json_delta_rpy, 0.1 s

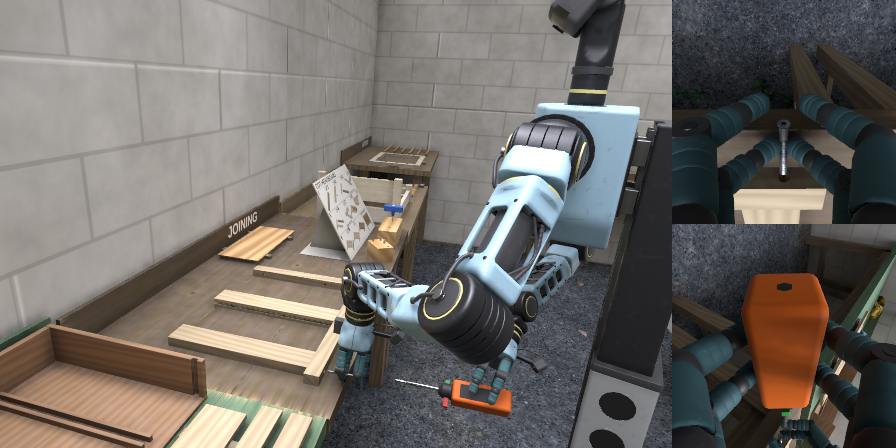R 107 193 807, 3 83 -55, -17 55 82, 34, tips 18 -25 130, 19 26 131, -19 26 130, -19 -24 130. L 351 273 797, 5 2 -100, -29 96 0, 20, tips 19 18 131, 19 -18 131, -19 -10 129, -19 10 129. Base. Camera -29 952 1376, 52 -80 -31, -83 -55 4

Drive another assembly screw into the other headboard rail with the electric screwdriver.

{"right": {"grip": 0.17}, "left": {"position": {"x": 0.9, "y": 0.5, "z": 0.1}}}
